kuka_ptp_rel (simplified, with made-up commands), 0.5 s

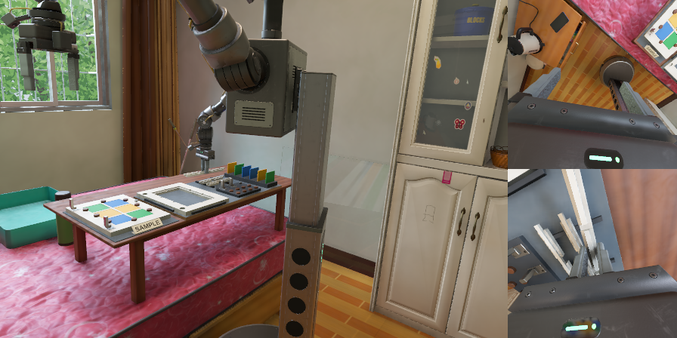R joints 76 48 -122 56 -48 14 -134, 522 -556 860, 0 0 -100, 87 -49 0, 18. L joints -16 133 16 105 -72 38 123, 420 506 1311, 0 0 -100, 0 -100 0, 110. Torso joints 887. Base. Camera -243 1154 1337, 27 -93 -24, -96 -29 5

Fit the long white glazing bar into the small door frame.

R: PTP_REL {A1 -0.21, A2 -1.23, A3 11.42, A4 22.09, A5 -10.12, A6 -16.54, A7 52.10}
R: GRIP(0.0)
L: PTP_REL {A1 0.10, A2 0.10, A3 0.03, A4 0.00, A5 -0.07, A6 0.12, A7 0.01}
SET_torso({t1 -0.9})
